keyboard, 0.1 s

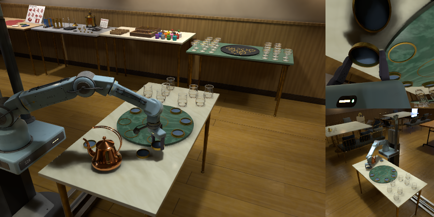R -42 769 1090, 0 100 1, -59 0 80, 66. Base. Camera 827, 0 47 88, 100 0 0

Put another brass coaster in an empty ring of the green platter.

> a3 r2 w20 e3 x7
